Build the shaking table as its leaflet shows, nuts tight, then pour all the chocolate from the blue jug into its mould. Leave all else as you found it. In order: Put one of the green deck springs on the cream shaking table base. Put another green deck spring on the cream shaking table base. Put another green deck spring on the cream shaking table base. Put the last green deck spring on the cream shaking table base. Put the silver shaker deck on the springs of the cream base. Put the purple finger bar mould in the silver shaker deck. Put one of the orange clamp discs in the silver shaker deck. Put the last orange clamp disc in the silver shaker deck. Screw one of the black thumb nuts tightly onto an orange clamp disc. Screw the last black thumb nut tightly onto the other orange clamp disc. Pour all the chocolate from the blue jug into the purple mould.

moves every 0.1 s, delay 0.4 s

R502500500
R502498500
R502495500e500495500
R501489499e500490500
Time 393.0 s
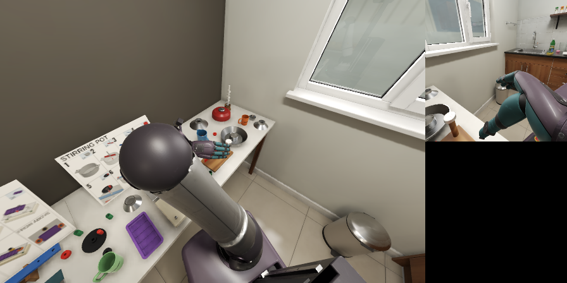C545 R505624363550568554586467461096t515488623i521606624m504606625r487607622l472604602e480543283

R501484499e499484500
R501479499e500479500
R502474500e502475499
R502469500e505473498
R502470500e504473499
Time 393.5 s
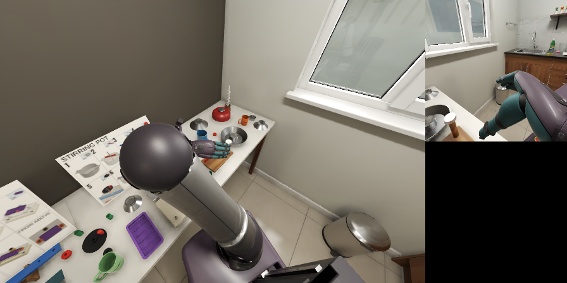C545 R505624363550568554586466462096t515488623i521606624m504606625r487607622l472604602e480543283

R502472499e501474499
R502474499e499474500
R501475499e499474500
R501474499e500474500
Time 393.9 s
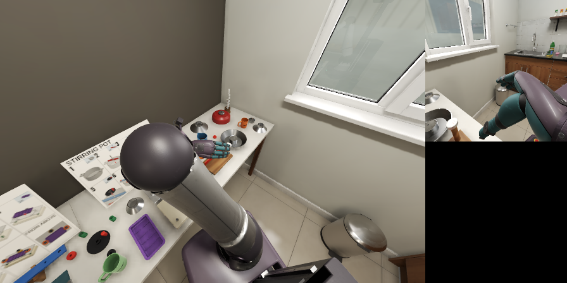C545 R505623363550568554586466462096t515488623i521606624m504606625r487607622l472604602e481543282

R501473500e501474500
R502474500e500474500
R502473500e500474500
R502474499e499474500
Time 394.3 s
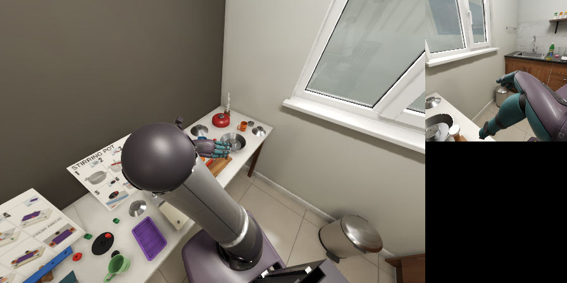C545 R505622363550568554586466462096t515488623i521606624m504606625r487607622l472604602e481542282

R502473499e500474500
R502475499e499474500
R502474500e500474500
R502475500e499475500
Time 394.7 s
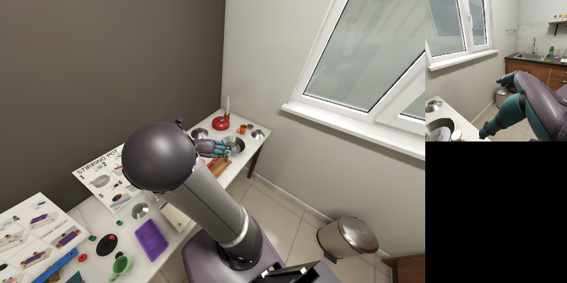C545 R505622363550568554586466462096t515488623i521606624m504606625r487607622l472604602e481542282

R502474500e500475500
R501474499e500475500
R501474499e500475500
R501475499e499475500
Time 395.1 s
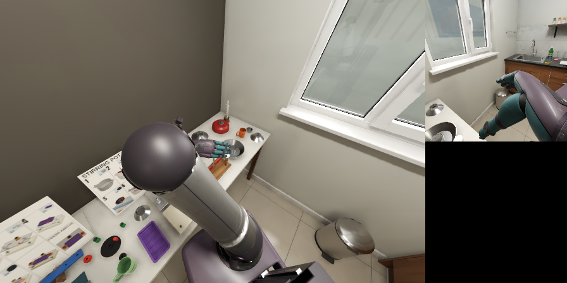C545 R505622363550568554586466462096t515488623i521606624m504606625r487607622l472604602e481542282

R502474500e500474500
R502475500e500474500
R502474500e500474500
R502475499e500474500
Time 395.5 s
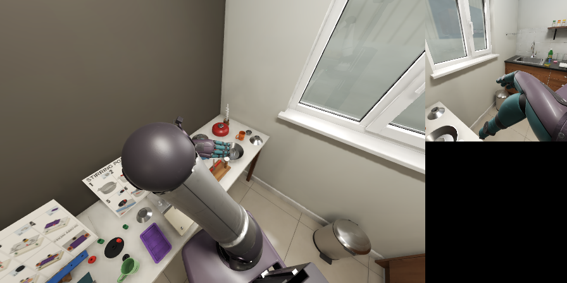C545 R505622363550568554586466462096t515488623i521606624m504606625r487607622l472604602e481541282

R502476499e498475500
R502481499e495477502
R502486500e496483501
hold
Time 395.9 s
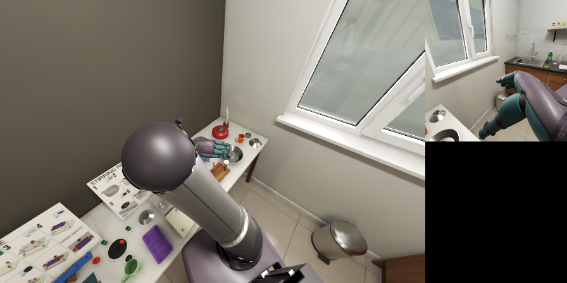C545 R505622363550568554586466462096t515488623i521606624m504606625r487607622l472604602e481542282

hold
hold
hold
Ri499500500m500496500
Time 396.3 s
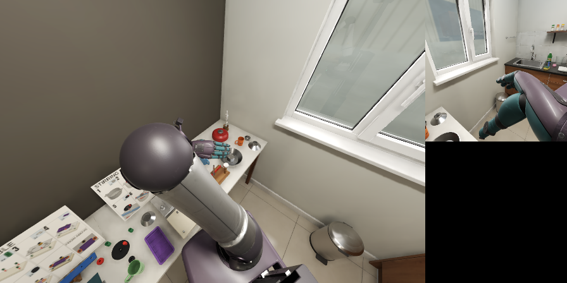C545 R505624363550568554586466461096t515488623i521606624m504606625r487607622l472604602e480543283

R502499499i497500500m500476497r500484501l500495502
Ri496500500m501449480r500456492l502471507
Ri495500500m502445456r502438465l506442491
Rm502465456r503452448l507441463
Rm501487473r503478457l505466455
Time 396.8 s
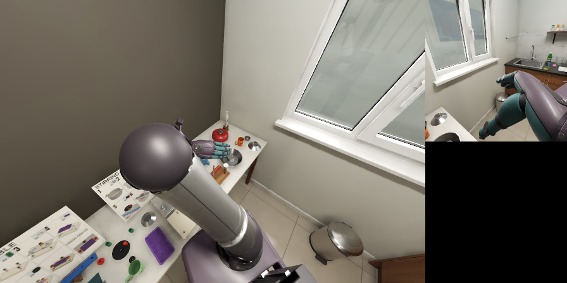C545 R505624363550568554586466462096t515488623i520606624m504599625r487603622l472603603e480543283

Rl501493468
Rm500499495r500500495l500501489
Rr500500496l501500495
Rl500500497
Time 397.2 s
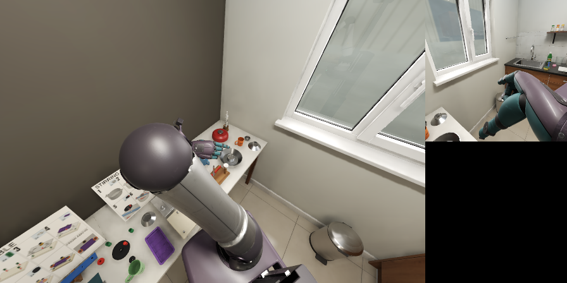C545 R505624363550568554586466462072t515488623i515605624m506545582r490541580l479540583e480543283

Rr500500498l500500498
Rr500500499l500500499
hold
hold
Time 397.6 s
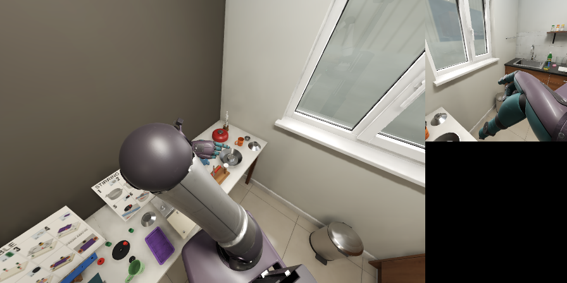C545 R505624363550568554586466462072t515488623i515605624m506544575r490540567l479539560e480543283

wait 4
R496509504501495501500t500503501i500494501
R490520510501490502500t500512502i500483502
R482535517502483503500t500511501i500483501
R477545523502478505500t500513500i500487500
R471554527502473506500t500509500i500489500
R469560530502470506500t500511500i500487500e464526509
R467563531501469507500t500513500i500488500e459534509
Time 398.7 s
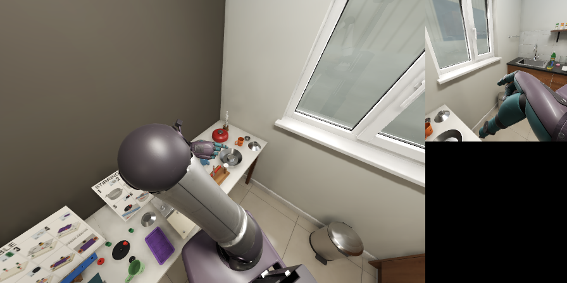C545 R503627365547568557588467466064t515491624i515598625m506544574r490540566l479539560e479544283

R466564532501468507500i500494500
R465563533500468507500t500510500i500495500
R466562533500468507500t500505500i500499500
R469558530499471507500t500505499i500490498m500500499r500501499l500500499
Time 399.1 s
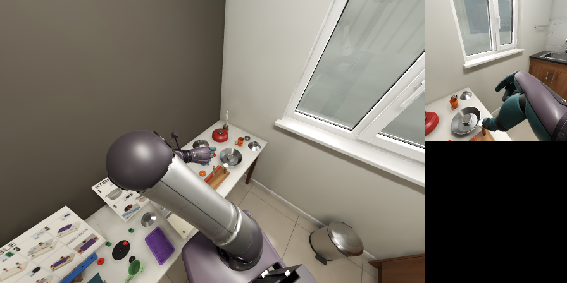C545 R491647376521567571596474496038t515508625i515578625m506544574r490540566l479539560e465554287

R473553527498474506500t500503500i500498500m501500500r500501500
R476551525497475505500t500507499i500493499m500500499r500500499e483546530
R474553528497474505500t500501500i500503501m500500501r500500501e503531557
R471557531497472507500t500506499i500495499m499500500r499500500
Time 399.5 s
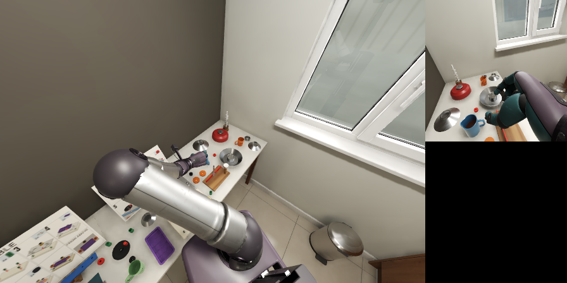C545 R479666387493567574594480528025t515518625i515573625m506544574r490540566l479539560e453567290

R466560534497470508500t500499501i500503501m500500501l500500501
R464562535497469508500
R463562535496468507500
R464561536496469507500t500499500e535555563
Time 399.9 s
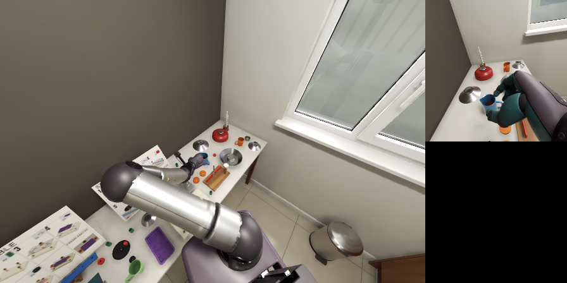C545 R468688398465568564580486559018t515523624i515568625m506543574r490540566l479539559e447587306

R466558533496472506500
R469553528497477504500
R474543520498485503500
R479531512499492502500
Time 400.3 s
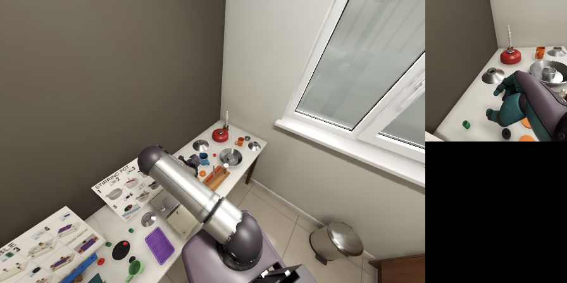C545 R455707408442567547559494581019t515523625i515570626m506543574r490540566l478539560e454598324

R487517506
hold
R499501501
hold
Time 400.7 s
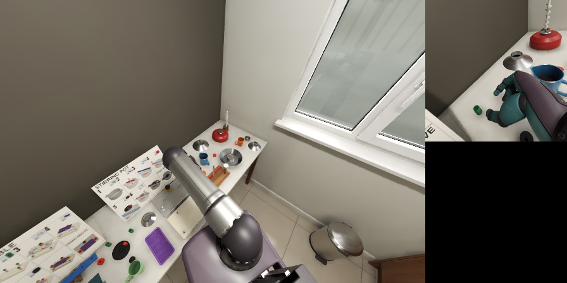C545 R444726417428565526534500594019t515523625i515570626m506543574r490540566l478539560e464617339

hold
hold
hold
R501498499
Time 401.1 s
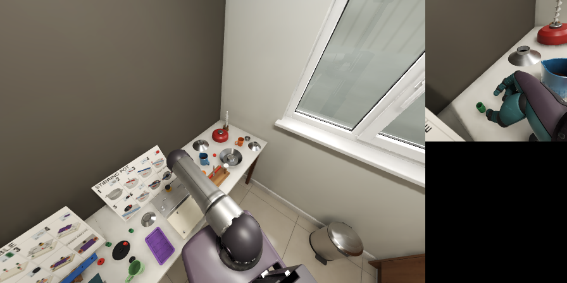C545 R440731418427564524531501595019t515523625i515570626m506543574r490540566l478539560e465622340

hold
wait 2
R494505502
R487511504
R480518506501499500500e496527495
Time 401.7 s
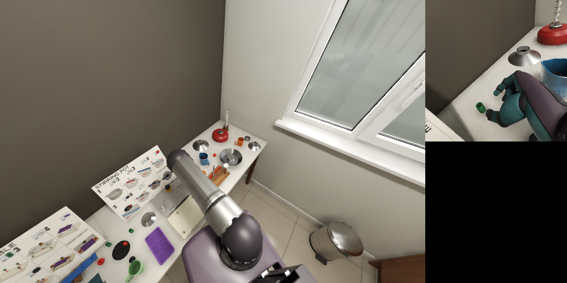C545 R440731418427564524531501595019t515523625i515570626m506543574r490540566l478539560e465622340

R477519507
R480518506
R483514505
R487512504
R489510504
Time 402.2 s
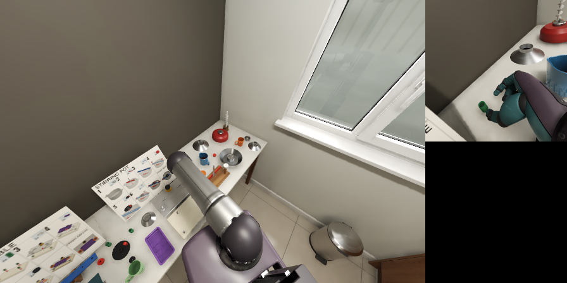C545 R436734420427564524531500595019t515523625i515570626m506543574r490540566l478539560e464626339

R493506502
hold
hold
hold
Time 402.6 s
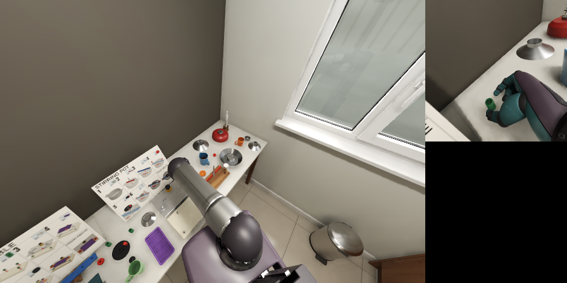C545 R430740422427564523530500595019t515523625i515570626m506543574r490540566l478539560e464634338

Rt500506500i500494500
hold
Rt500506500i500494500
Rt500505500i500494500
R501499500t500504500i500494500
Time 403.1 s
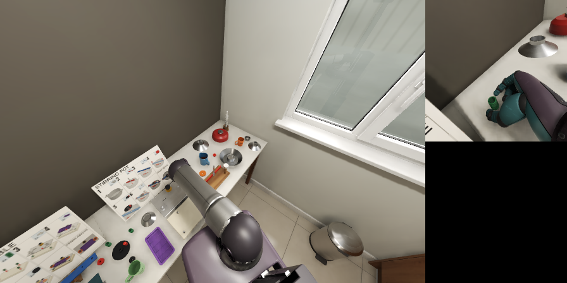C545 R428742423427564524531500595019t515523625i515570626m506543574r490540566l478539560e464636337

Rt500504500i501493500
Rt500503499i500495499
Rt500508497i501492497m500500498r500500498l501500498
Rt501513496i502489495m500500497r500500497
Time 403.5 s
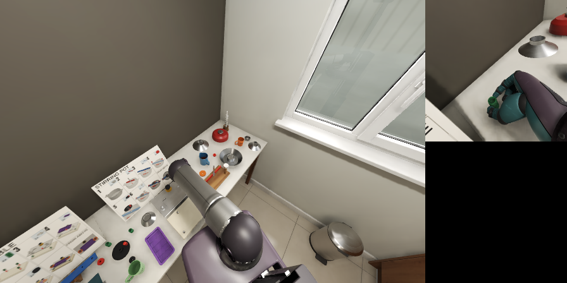C545 R428741423427564524531500595009t515530625i515563626m506543574r490540566l478539560e464636337

Ri502489496l501500497
R501497499i502488496m500500497r500500497l501500497
R501488499t501513497m500500497r500500497
R502478499m500500497l501500498
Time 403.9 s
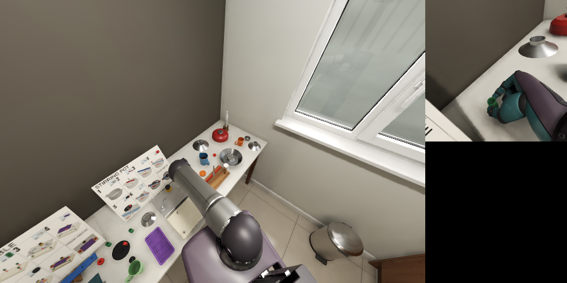C545 R428741423427564524531500595007t515530625i515561626m506543574r490540566l479539560e464636337

R507470494500499500500m500500497r500500497l500500498
R515467487500498500500e495462500
R528466476500495500500m500500497r500501497l500501498e498458502
R540467465500492500500
